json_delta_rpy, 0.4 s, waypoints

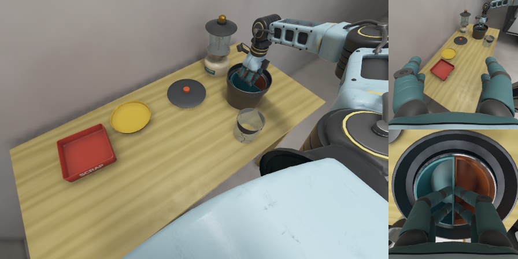R 450 -554 101, 0 2 -100, 11 -99 -2, 0, tips 19 -7 130, 19 7 130, -19 6 131, -19 -7 131. L 350 278 450, 45 -76 -47, -87 -49 -5, 112, tips 19 66 131, 19 -66 131, -19 -66 131, -19 66 131. Base. Head -35 58. Camera 109 -40 633, 43 -30 -85, -57 -82 0

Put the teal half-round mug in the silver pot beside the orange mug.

{"right": {"position": {"x": -0.1, "y": -2.3, "z": -8.0}, "grip": 0.02, "thumb": {"thumb_x": 0.0, "thumb_y": -2.2, "thumb_z": 0.0}, "index": {"index_x": 0.0, "index_y": 2.0, "index_z": 0.0}, "middle": {"middle_x": 0.0, "middle_y": 2.1, "middle_z": 0.0}, "ring": {"ring_x": 0.0, "ring_y": -2.1, "ring_z": 0.1}}, "left": {"position": {"x": -0.4, "y": 0.1, "z": 0.2}, "rotation": {"roll": 0.0, "pitch": -0.1, "yaw": 0.0}}, "base": {"forward": -0.3, "left": -0.3, "turn_left": 0.0}}
